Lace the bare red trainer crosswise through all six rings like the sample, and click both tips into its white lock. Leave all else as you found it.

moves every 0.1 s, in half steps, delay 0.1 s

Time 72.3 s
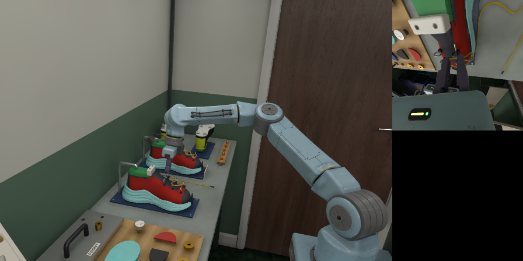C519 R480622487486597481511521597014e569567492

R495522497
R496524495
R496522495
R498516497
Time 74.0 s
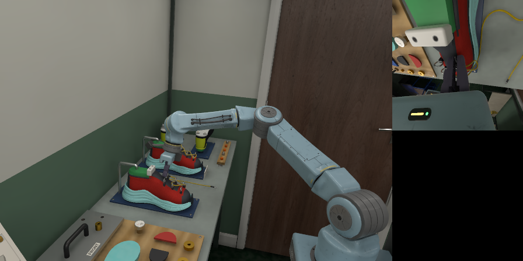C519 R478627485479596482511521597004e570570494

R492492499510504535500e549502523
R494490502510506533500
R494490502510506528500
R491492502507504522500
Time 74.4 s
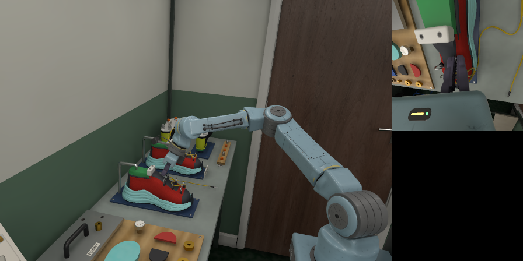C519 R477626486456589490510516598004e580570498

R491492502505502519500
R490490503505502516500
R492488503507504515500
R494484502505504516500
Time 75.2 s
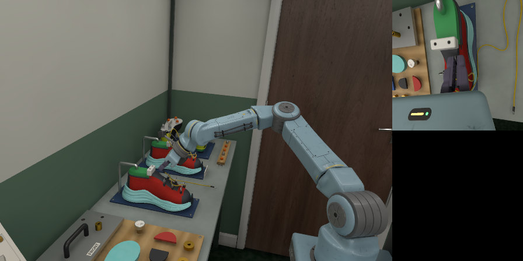C519 R474621487434575500511510599004e587566499

hold
hold
hold
hold
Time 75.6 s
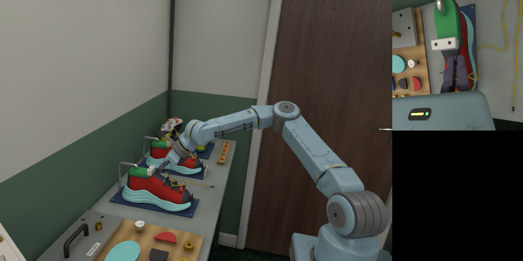C519 R474620487434575500511510599004e587566499

hold
hold
hold
R504496505504510502500e499484493
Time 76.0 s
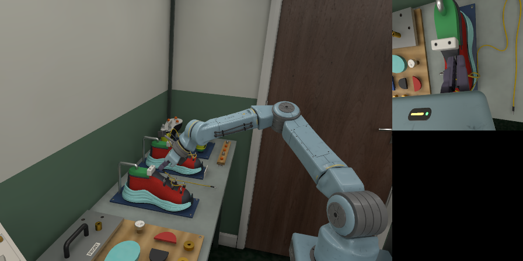C519 R474620487434575500511510599004e587566499

R505494509510522500500
R506490511513530497500
R506490518513530497500
R505498539506522495500
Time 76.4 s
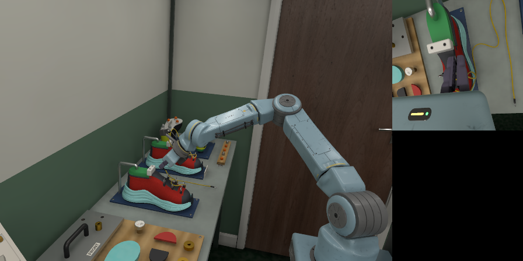C519 R474619489436575516528503596004e585558494

R503510559500510490500e494514505
R513528571496500485500e506538523
R532542569496492485500e522548534
R551554551497486487500e539548536
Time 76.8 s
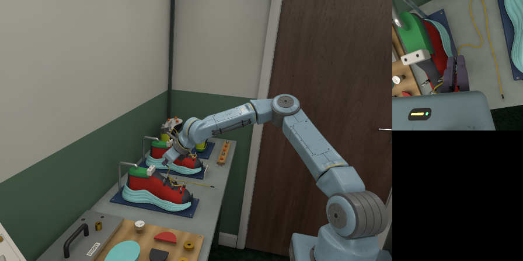C519 R477623501443580520533500594004e584559494

R564564536497484487500e550546534
R572566527497482487500e555546533
R571566525497482490500
R569568522497482490500
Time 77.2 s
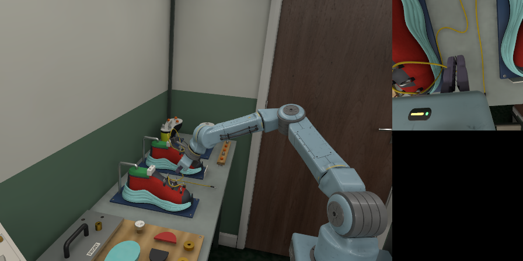C519 R491636509449585511521500598004e594569502

R559566520497484490500
R530558515e517544515
R499550508499496496500e495540509
R480532503
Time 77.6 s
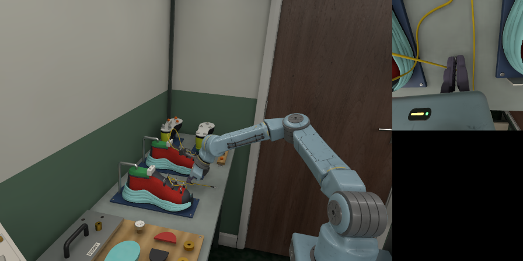C519 R500650513453588505512500599004e603578506

R475512504500500500510
R484502502501500502508
hold
hold
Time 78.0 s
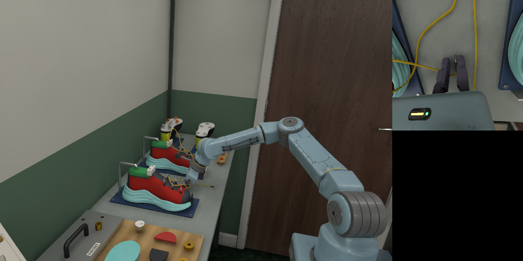C519 R496653514453588505511500599014e598582507

R500498500
R501488502500502500500
R504478502501504504500
R513480500504510515500
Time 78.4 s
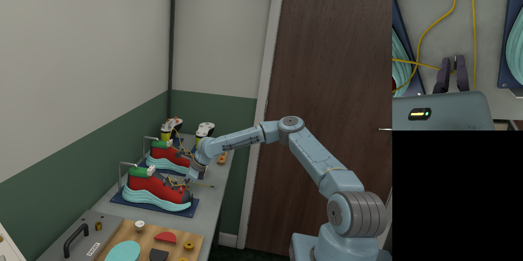C519 R497651514453588506512500599014e598582507

R523488497506516523500e548486503
R527492492505518526500e552496505
R525494490505518529500
R521496491505516526500
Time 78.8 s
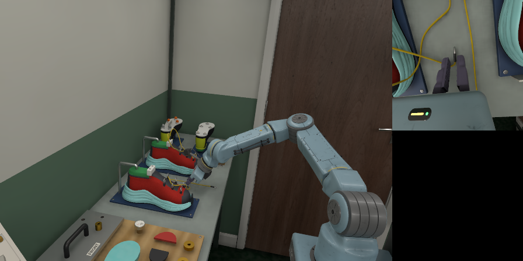C519 R501648513440579515524499597014e607578507

R518494494505514522500
R510496497503508513500
hold
hold
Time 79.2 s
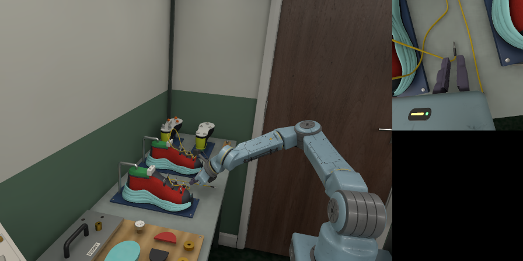C519 R505647512432569523532500595014e616585509

R491508502502504503500
R482514504502506506500
R477522503502506509500
R477524503503508508500
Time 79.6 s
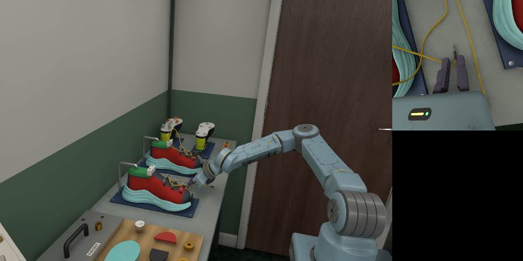C519 R502649512430567525534500594014e616589509

R485524504502506506500
R494518502
R500510503
R500510503500500497493
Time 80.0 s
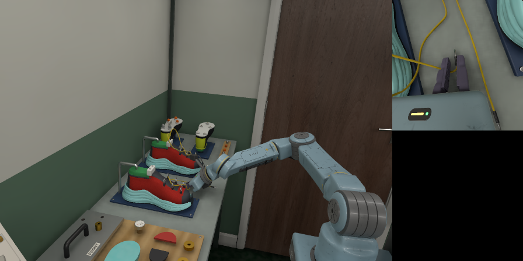C519 R499652513428564529537500593014e614598510

R500510503500500497493
R498510501499500498493
R501510504499500498487
hold
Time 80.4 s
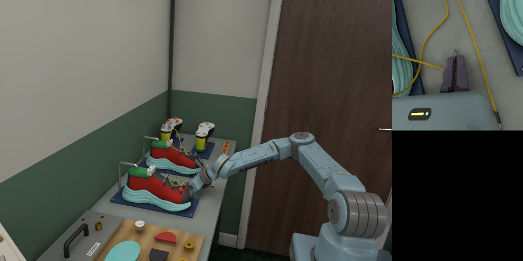C519 R499652512428564528537501593005e613598510

hold
hold
hold
hold
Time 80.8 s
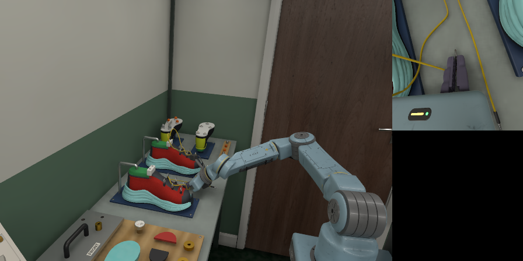C519 R499652512428564528537501593004e614598510

hold
R502498506
R501480504
R499448498500498500500e502458496
R499422493501494502500
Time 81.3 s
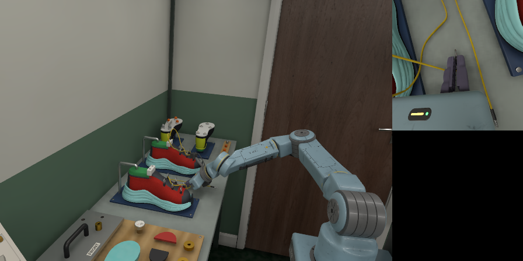C519 R499649513429564528537501593004e614595510

R498406491502492503500
R497400487502488506500e511414481
R496394485502488506500e513416477
R494392489502488506500e510414471
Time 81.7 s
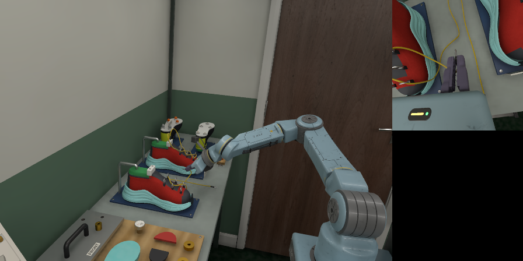C519 R499629510425562524530500595004e616579507

R492394493504490505500e507412467
R492394499504492505500e503418465
R489396506505494503500e501428466
R487394510e498440468
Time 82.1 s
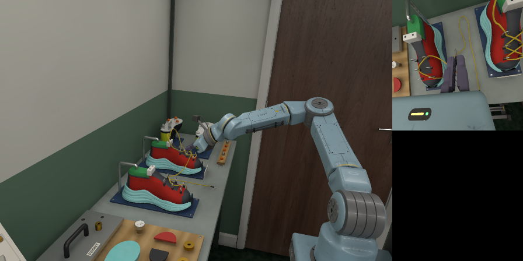C519 R497606509421558520524499597004e617560501

R487396516506500501500e495456474
R485396520507502502500e491466479
R483398521508502504500e489474483
R483398521507502502500e485476484
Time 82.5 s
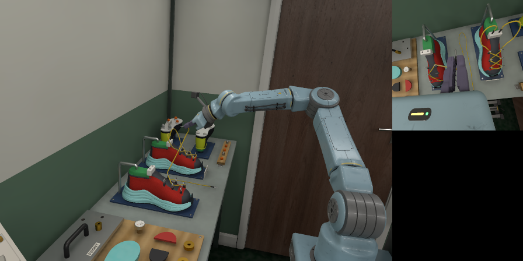C519 R494583513421556523524495597004e616550495

R485398520507502502500e482480486
R485396520508502501500
R486398521508502501500
R485396522507502502500
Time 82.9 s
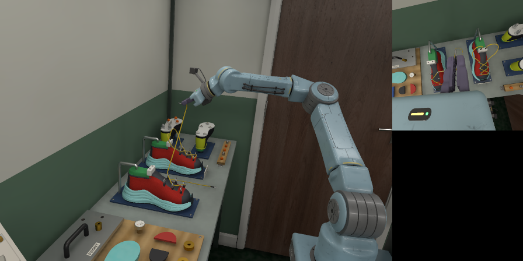C519 R491560517420554526525489596004e612545491

R483396521507502502500
R483400521507502502500
R485402520507502502500
R488416517508500501500
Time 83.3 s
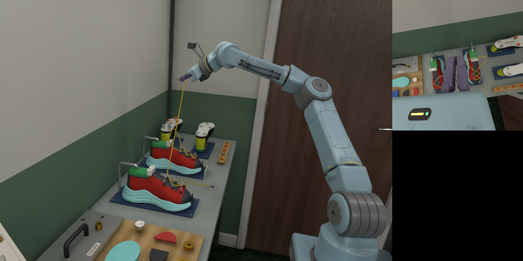C519 R487538522420552530526485595004e603541487

R488456507520490497500e468506498
R488498497532478492500
R488532492540468486500
R486550483548462483500
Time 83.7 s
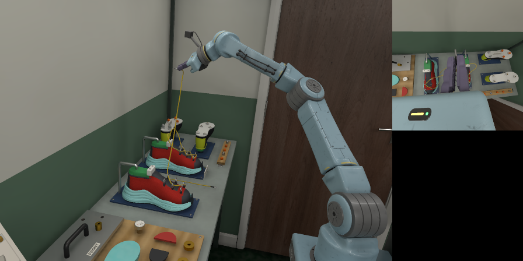C519 R485531523418550530515468593004e597541486

R485558481549460481500
R488558482549460481500
R487558480551460480500
R487558480549460481500
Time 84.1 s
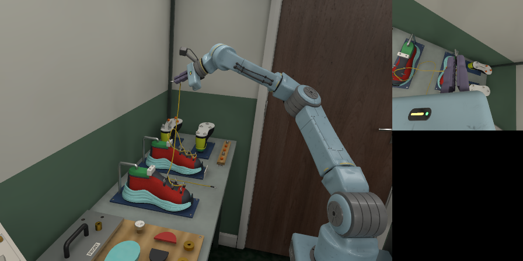C519 R482543519417551524482435574004e598549492

R487558480548460480500
R488558482548460480500e490544523
R488558479549460481500e487546523
R487558480549460481500
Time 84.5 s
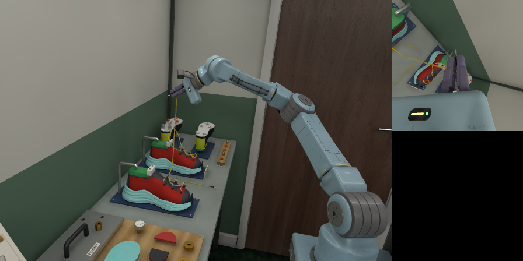C519 R479556514418554518454419537004e597558497

R488558479549460482500
R488558479549460481500
R488558482549460481500
R487558480551460480500e482536509
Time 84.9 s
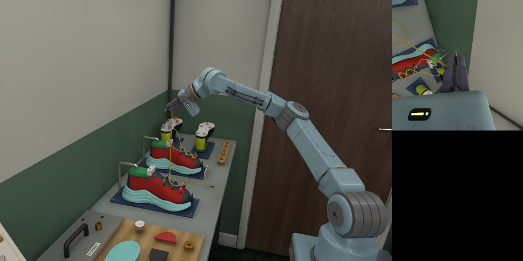C519 R477569510421559515439421489004e594566501

R488558479549460481500
R490558477548460480500
R489558476546460481500
R486560470546460481500e478530505
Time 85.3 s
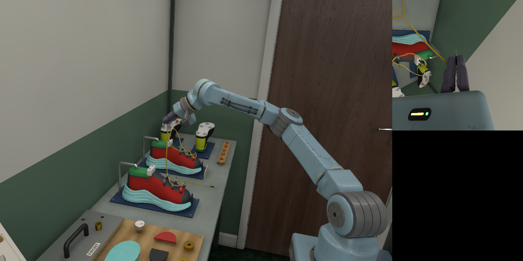C519 R474581505425565515440443445004e590573502

R485562466545458480500
R485562458544458478500
R483562450540458476500
R481562444537458476500e459516489
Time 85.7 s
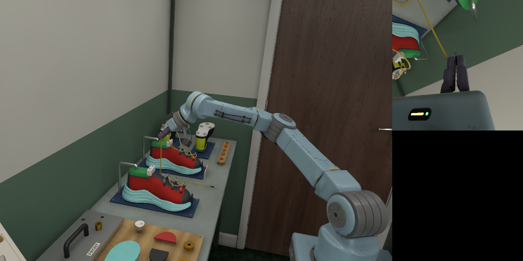C519 R471595497431571515456475413004e585578503

R482560445529464479500e461516490
R485554456523474484500e468516492
R492540471513486490500
R496528482
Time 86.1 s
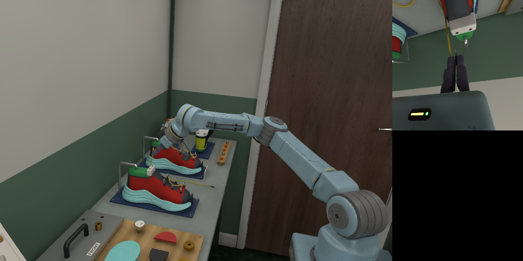C519 R467607486438577514477499403004e577581501

R499514493
hold
hold
R500500500
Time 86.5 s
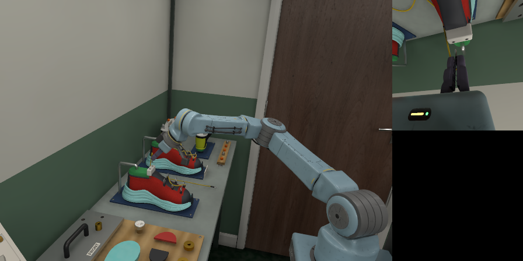C519 R467610485438578514478500403004e576583500

hold
hold
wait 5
R500502500
R500506503
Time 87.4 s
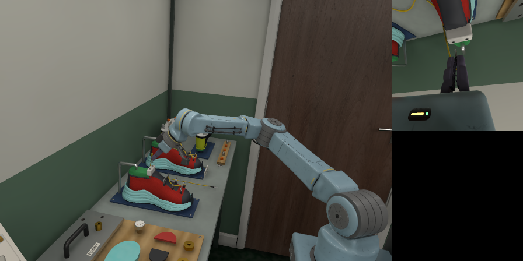C519 R467610485438578514477500403004e576583500

R500510503
R500510503
R501510502
R501510502
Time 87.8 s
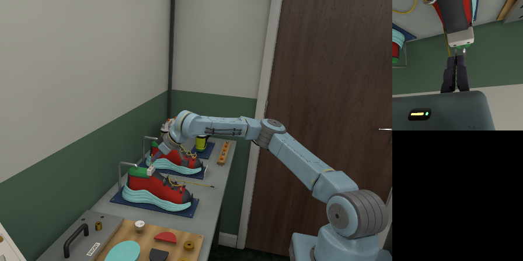C519 R467612485438578514477500403004e576584501

R500510500
R500510500
R500510500
R500512500
